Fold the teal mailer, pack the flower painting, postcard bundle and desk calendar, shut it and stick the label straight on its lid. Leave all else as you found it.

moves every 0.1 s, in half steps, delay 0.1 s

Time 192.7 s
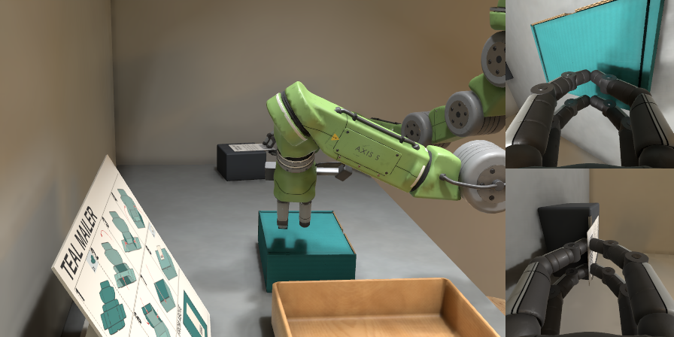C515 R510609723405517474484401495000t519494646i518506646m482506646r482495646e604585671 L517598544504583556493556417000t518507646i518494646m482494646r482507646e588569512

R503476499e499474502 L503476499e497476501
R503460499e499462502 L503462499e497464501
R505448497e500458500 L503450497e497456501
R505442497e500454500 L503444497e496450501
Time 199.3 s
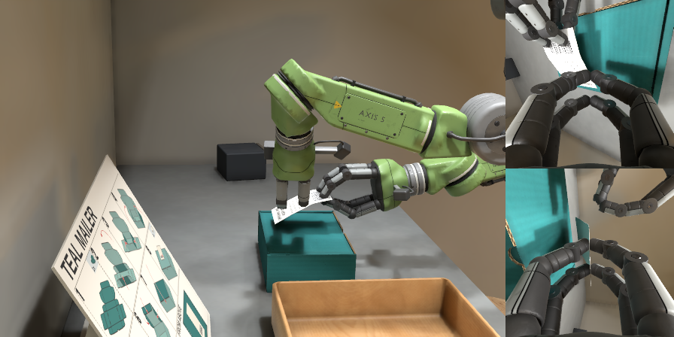C515 R532594564402518494482402499000t519494646i518505646m482506646r482495646e645581626 L516590548504583556494556417000t518507646i518494646m482494646r482507646e590551513

R503534499501500490500 L502506513
R502532501501502475500 L502506515
R501520503502502461500 L500508519t500497499
R502514501503500451500 L500514540
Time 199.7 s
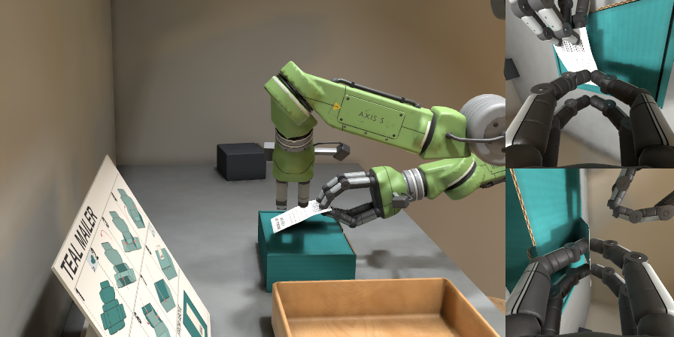C515 R532600564404526495474404498000t519494646i518505646m482506646r482495646e645581625 L516591550504583556494556417000t518507646i518494646m482494646r482507646e590552514

R501512498502500446500 L499522558
R501508498502500446500 L499532565
R499504497502498448500 L498538560
R499502497503498451500 L500540542
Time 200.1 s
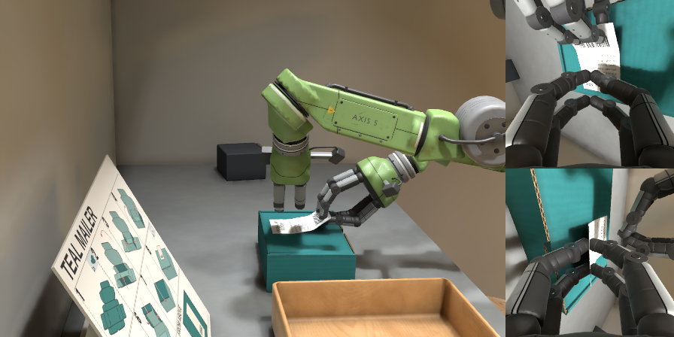C515 R533603565420560496440420497000t519494646i518505646m482506646r482495646e640579618 L515596561505583556494556417000t518507646i518494646m482494646r482507646e589553519

R497498497502500453500 L501536523
R499498497501500469500 L503532509
R501500498500500485500 L504528501
L503526499
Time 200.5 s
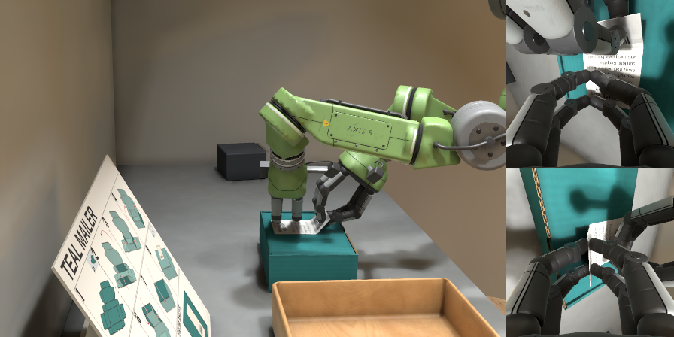C515 R532604564441581496419441495000t519494646i518506646m482506646r482495646e629576609 L515605567505583556494556417000t518507646i518494646m482494646r482507646e589556521

L503526499t500498499i500504498
L504524499t500490495i500519490m500519491r500485493
Lt500481489i500533479m500533479r500474483
R503498499 Lt500477485i500539472m500540472r500469477
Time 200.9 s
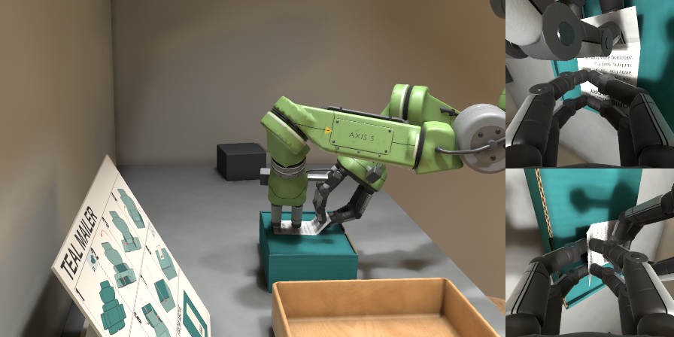C515 R532605564443582497418443495000t519494646i518506646m482506646r482495646e628575609 L515607567503583556493556417000t519503644i518492647m482492646r482503644e589557521

Lt500478486r500470478
Rt500507497i500487494m500484492r500515493
Rt500503499i500495498m500494498r500505498 Lr500472480
R503496499t500499500i500501500m500501500r500499500 Lt500478487i500539473m500541472
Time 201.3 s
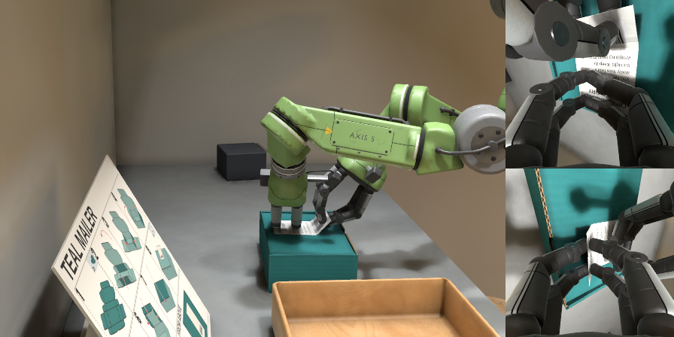C515 R532605564443582497418443495000t519494646i518506646m482506646r482495646e628575609 L515607566503583556493556417000t519501643i518493646m482492647r482500642e589557521

Rt500499500i500501500m500501500 Li500540473
R501494498t500498500i500502500m500502500r500498500 Lr500471481
Rt500498499i500502499m500503499r500498499 Li500541472
R503494499t500494499i500507500m500507500r500494499 Lr500471480
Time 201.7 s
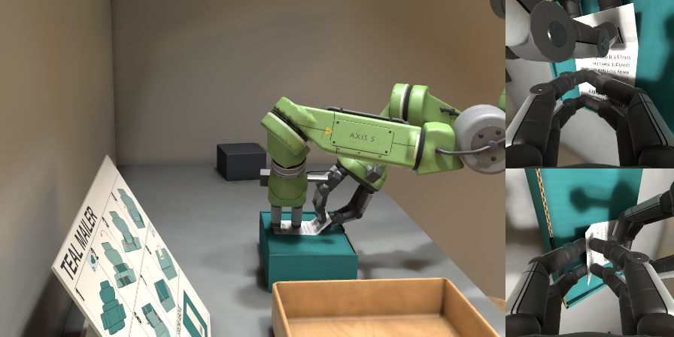C515 R533604564443582497418443495000t519492646i518507647m482507647r482492647e628575609 L515607566503583556493556417000t519501644i518492647m482492647r482500642e589557521

R503492499499500502500t500487499i500512500m500512500r500487499
Rt500480499i500517500m500516500r500481498 Lm500542470
R504490499t500475498i500519500m500518500r500475497
R508490500t500472497i500519500m500519500r500472496
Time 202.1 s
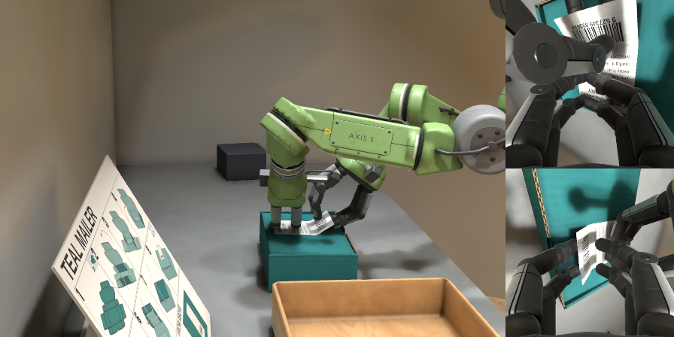C515 R532604564443582497418443495022t519479646i518517646m482518646r482481647e628575609 L514608566503583556493556417000t519500644i518492647m482491648r482499642e589557521

R511490499t500474497i500516500m500516500r500473496
R513492500t500478498r500478497
R513496500t500484500m500506500r500490500
R510500501t500496502r500502503
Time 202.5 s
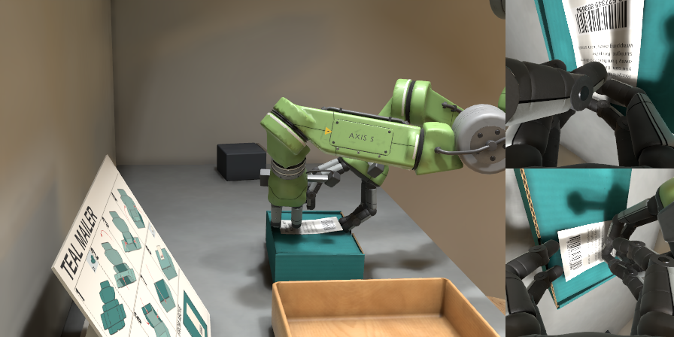C515 R533602564442582496419442495068t519453643i518537646m482537646r482453643e629575609 L515608567503583556493556417000t519500644i518492647m482491648r482499642e589557521

R510500501t500508503r500508503
R510498501t500511503r500507502
R506496500t500509502r500505501
R502498501t500506501 Lt499482488i500538474m500539474r500475482
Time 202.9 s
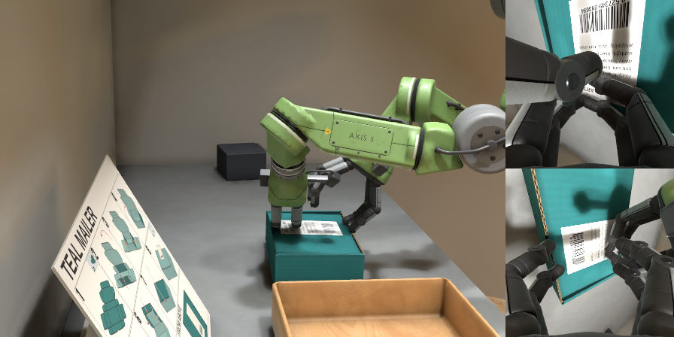C515 R535601564443582497418443495069t519454646i518539646m482539646r482458646e630575610 L515608567503583556493556418000t519500643i518492647m482491648r482499642e589557521

Rt500502500i500498500m500498500r500502500 Lt499488492i500530482m500531482r500484489
Rt500507499i500489499m500489499r500511499 Lt499495497i500520490m500521490r500493496
R500498500501500496500t500503500i500497500m500497500r500503500 L506510495t500502500i500510496m500511495r500503500
R503484499500502479500t500505500i500495500m500495500r500505500 L508484481t500504501i500506498m500507497r500506502
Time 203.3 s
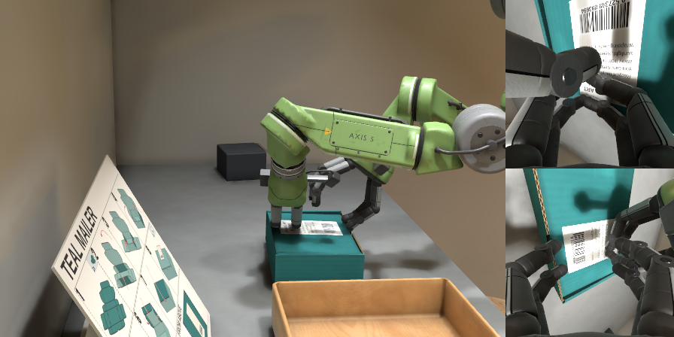C515 R536601564443582497418443495061t519460646i518536646m482537646r482463646e630575610 L515608567503583556493556418000t519501643i518492647m482491648r482499643e589557521

R503468497502502461500t500505501i500496501m500496501r500504501 L510458461t500504501
R495464496502502453500t500505500 L512452435i500505498r500502501
R482470497502500453500t500505500i500495500m500495500r500504500 L519466414t500500499i500504498m500504498r500500499
R465482498502500459500t500505500i500495500m500494500r500505500 L521476406t500509501i500493500m500493500r500509501
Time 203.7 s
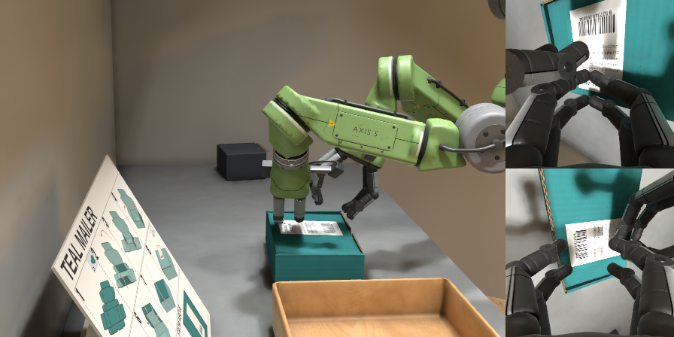C515 R536597564464593498407463495048t519466647i518530647m482530647r482469647e619569603 L516601560504583556494556417000t518506645i518493647m482493647r482506645e591556518

R453492498502500465500t500505500i500495500m500494500r500505500 L519480405t500527502i500474502m500474502r500526502e507500463
R452506500503500471500t500505500m500495500r500505500e415462471 L519482405t500533502i500463501m500462501r500537502
R458518500501500477500t500505500i500495500m500495500r500505500 L518482409t500530500i500468500m500467500r500531500
R475532501500500485500t500505500i500495500m500494500r500505500 L515484425t500516499i500481498
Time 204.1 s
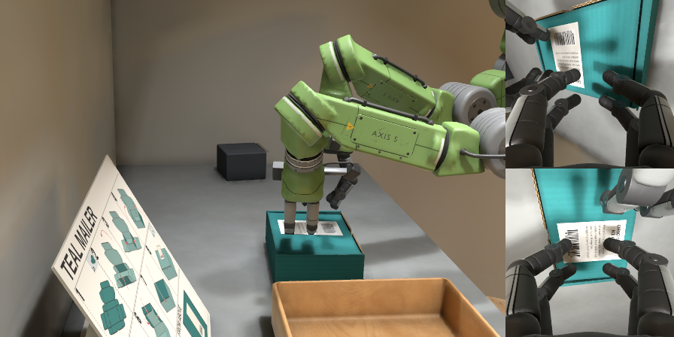C515 R527596564490599500401490495036t519472647i518524647m482524647r482474646e600558596 L520597539504583556494556418039t518529647i518474649m482474648r482527647e594556510

R491540501t500505500i500495500r500505500 L513488445m500493498r500507499
R501536503t500505500i500495500m500494500r500505500 L509492471t500501500i500498499m500499499
R504528501t500505500i500495500m500494500r500505500 Lr500499500
R504522501t500505500i500495500m500494500r500505500 L502498501t500499500
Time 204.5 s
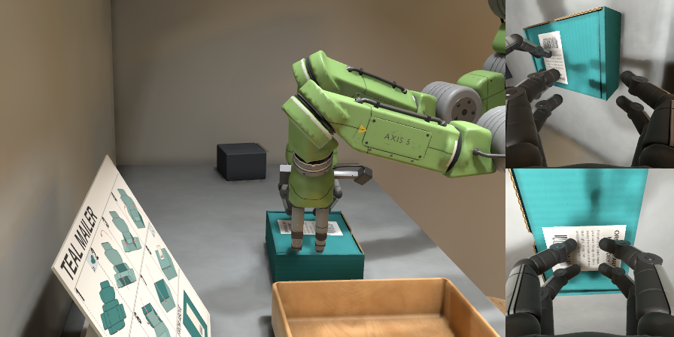C515 R524603564497600500400497495024t519478647i518519647m482518647r482480646e595558595 L522595527504583556494556418073t518545646i518456647m482456647r482545646e595554505

R502520501t500505500i500495500m500494500r500505500 Li500501500
R502514501t500505500i500495500m500494500r500505500 Lt500499500
R504508501t500498500i500505500m500507500r500497500 Lm500501500
R504510501t500490500i500513500m500515500r500488500
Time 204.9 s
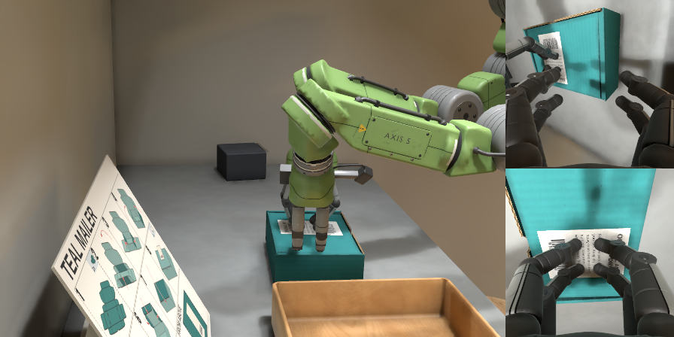C515 R524607563496600500400496495013t519484647i518513647m482512647r482485646e595560595 L522595527504583556494556418072t518544646i518456647m482456647r482544646e595554505

R506510502t500482500i500522500m500524499r500479500
Rt500474500i500529499m500530499r500472500
R508510502t500470498i500532497m500533497r500468498
R508510502t500468497i500534496m500527498r500465497
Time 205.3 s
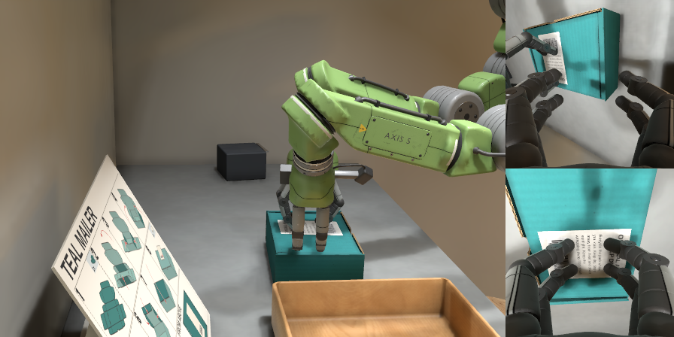C515 R524607563496600500400496495043t519470646i518529646m482531646r482472646e596560595 L522595527504583556494556418071t518544646i518456647m482456647r482544646e595554505

R510510503t500469496i500532495m500515501r500463496
Rt500485500i500518499m500509502r500462494
R508506502t500498503i500503503m500506502r500469494
R508506502t500506503i500494504r500499502
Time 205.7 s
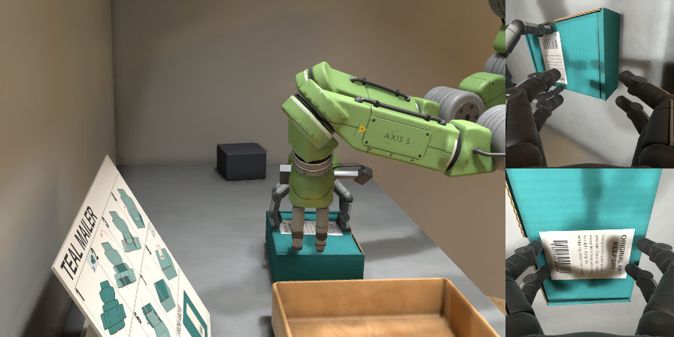C515 R525607563496600500400496495116t519434643i518566642m482556645r482433642e596560595 L522595527504583556494556418071t518544646i518456647m482456647r482544646e595554505

R506508502t500505502m500505501r500515506
R504508501t500504501m500504501r500519507
R504508501t500505502i500498501r500513504
R506510502i500493502m500495501r500512504
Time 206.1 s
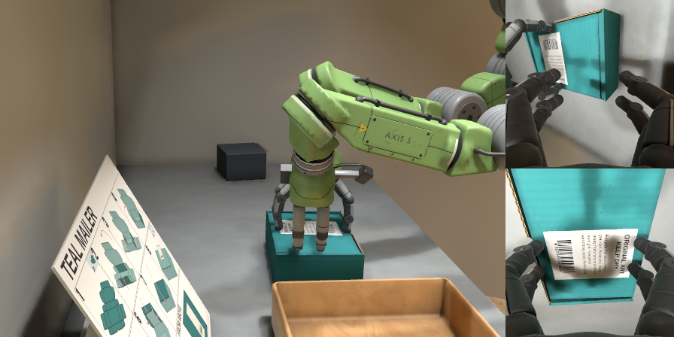C515 R526607563496600500400496495108t518437646i518561646m482560647r482430644e597561595 L522595527504583556494556418071t518544646i518456647m482456647r482544646e595554505

R506510502t500510502i500485502m500485501r500520504
R506512502t500515502i500478501m500475501r500528504
R508512502t500516501i500476500m500475500r500530503
Rt500514501i500477500m500477500r500529503
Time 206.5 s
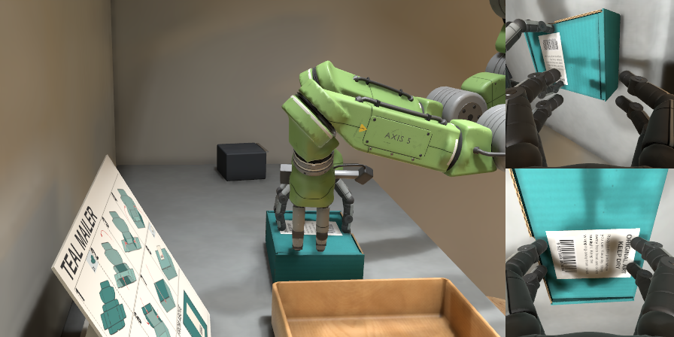C515 R526607563496600500400496495101t518441647i518558647m482558647r482433645e597560595 L522595527504583556494556418071t518544646i518456647m482456647r482544646e595554505

R508512502t500511501i500479501m500479501r500527504
R510508503t500507501i500482501m500482501r500524504
R508500502t500504501i500487501m500486501r500519504
R508490502t500498500i500493501m500493501r500512503
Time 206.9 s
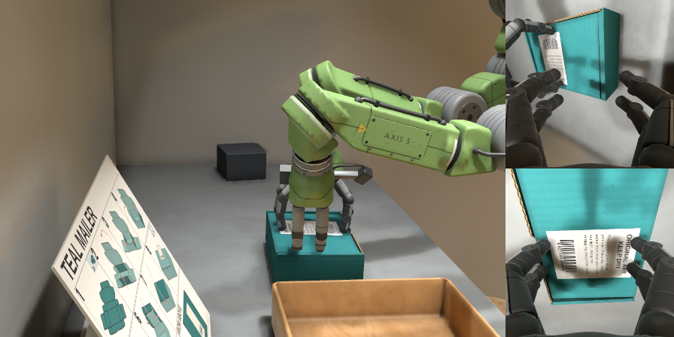C515 R527607564497600500400497495097t518445647i518558647m482559647r482433645e597560595 L522595527504583556494556418071t518544646i518456647m482456647r482544646e595554505

R506474506t500494499i500499500m500499500r500507501
R507448525
R509434551500500500500i500505499m500505499
R510444576
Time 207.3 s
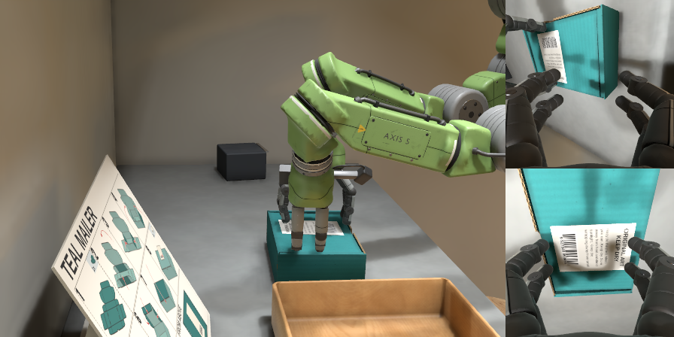C515 R528602566496600500400496495098t518441647i518556647m482556647r482440647e599558596 L522595527504583556494556418071t518544646i518456647m482456647r482544646e595554505

R512462596
R513470605
R513470607i500501500
R513470607
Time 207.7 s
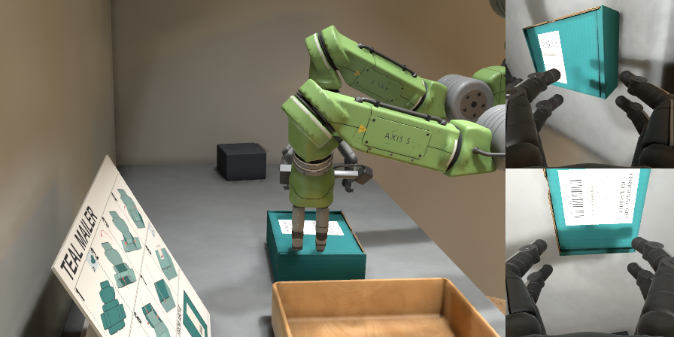C515 R530592584496600499400496495103t518440647i518559647m482559647r482440647e603555604 L522595527504583556494556418071t518544646i518456647m482456647r482544646e595554505

R515472601
R512478583
R509484559e507478517 Le498502499
R506490533
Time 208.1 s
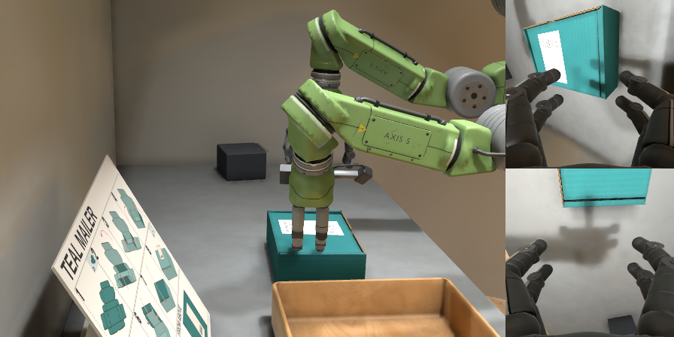C515 R532586605496600499400496495104t518440647i518560647m482559647r482440647e607552610 L522595527504583556494556418071t518544646i518456647m482456647r482544646e595554505

hold
hold
hold
hold
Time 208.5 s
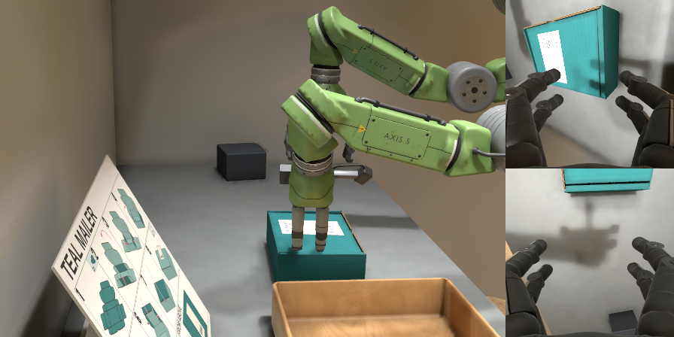C515 R533585609496600500400496495104t518440647i518560647m482559647r482440647e607549611 L522595527504583556494556417071t518544646i518456647m482456647r482544646e595554505

hold
hold
R504498501
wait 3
L515472473t500506500i500494499m500494500r500505500
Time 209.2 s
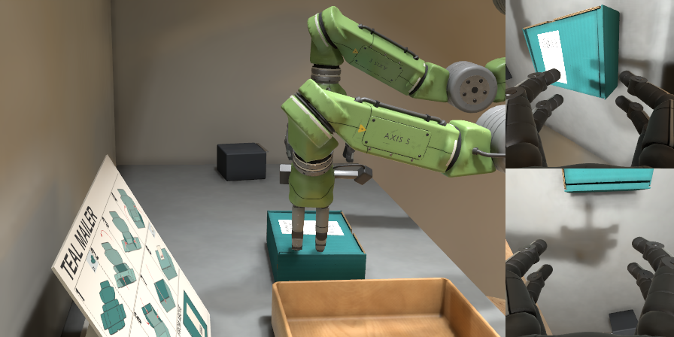C515 R533585609496600500400496495104t518440647i518560647m482559647r482440647e608549611 L522595527504583556494556417071t518544646i518456647m482456647r482544646e595554505

L529444448t500511500i500489499m500489500r500511500
L535432435t500514501i500486500m500486500r500514501
L534436437t500509500r500510500
L527448448r500505500
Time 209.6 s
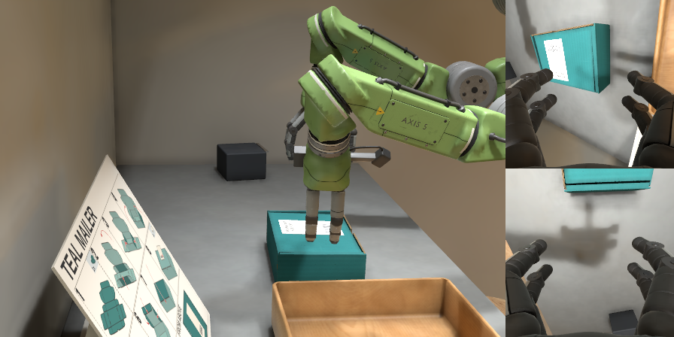C515 R533585609496600500400496495104t518440647i518560647m482559647r482440647e608549611 L527584517503583556494556417095t518556647i518445647m482445647r482555647e598549502

L520462464
L512478483
hold
hold
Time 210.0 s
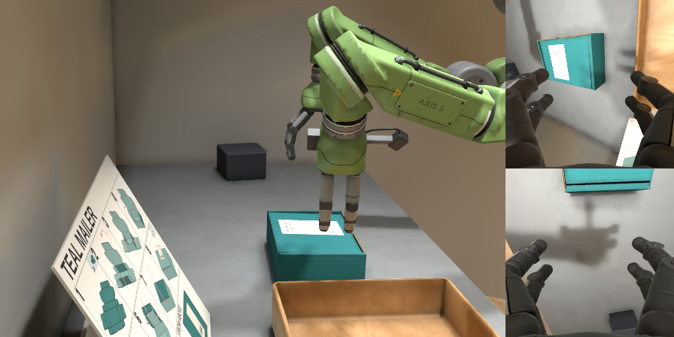C515 R533585609497600500400497495104t518440647i518560647m482559647r482440647e607549611 L530577510504583556494556418099t518557646i518442647m482442647r482558647e600541499

hold
hold
L503498499
hold
hold
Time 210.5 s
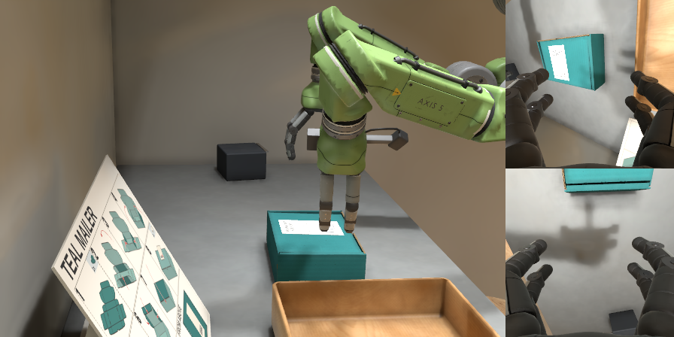C515 R533585609496600500400496495104t518440647i518560647m482559647r482440647e608549611 L530577510504583556494556418099t518557646i518442647m482442647r482558647e600540499

L502500501
hold
hold
hold
hold
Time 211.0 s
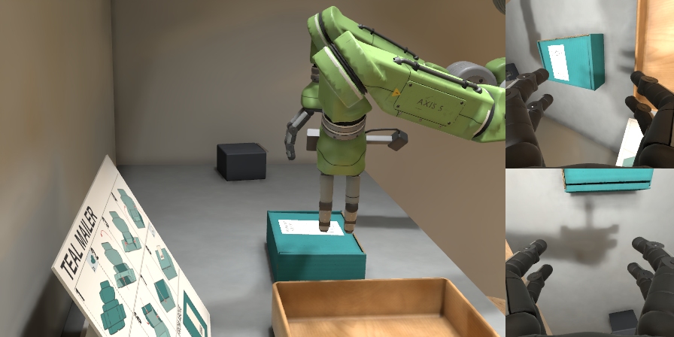C515 R533585609496600500400496495104t518440647i518560647m482559647r482440647e608549611 L530577510504583556494556418099t518557646i518442647m482442647r482558647e600541499

hold
hold
hold
hold
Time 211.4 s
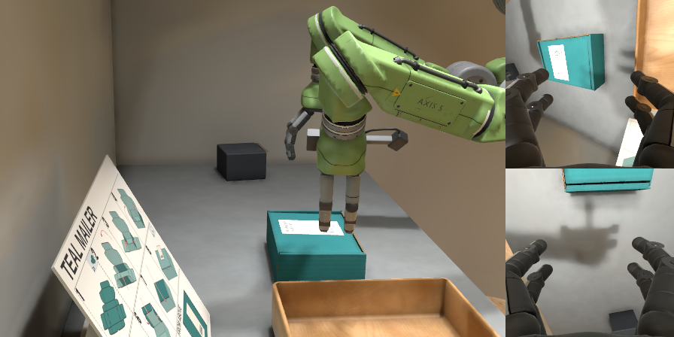C515 R533585609496600500400496495104t518440647i518560647m482559647r482440647e608549611 L530577510504583556494556417099t518557646i518442647m482442647r482558647e600541499

done
